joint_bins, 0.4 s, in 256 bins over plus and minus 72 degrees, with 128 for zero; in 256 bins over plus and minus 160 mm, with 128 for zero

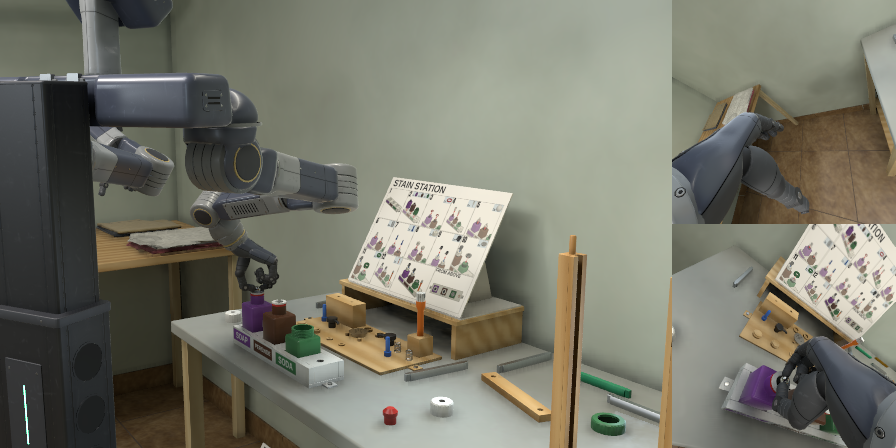R joints 9 75 -103 95 44 -101 126, 451 -34 124, 0 0 -100, 80 -60 0, 2, tips 18 33 106, 18 58 108, 6 44 71, -9 41 63, -22 40 57. L joints 3 80 61 78 -37 -102 -63, 543 458 328, 0 0 -100, -100 0 0, 96, tips 15 12 123, 21 -106 124, 4 -106 125, -13 -107 122, -28 -104 102. Torso joints 641. Base. Camera -936 -930 564, 88 44 -17, 45 -89 0

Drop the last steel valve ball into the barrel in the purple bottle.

128 128 128 129 127 128 128 10 128 126 128 128 131 129 128 128 128 128 128 128 128 128 128 128 128 128 128 128 128 128 255 128 128 128 128 128 128 128 128 128 128 128 128 128 128 128 128 128 128 128
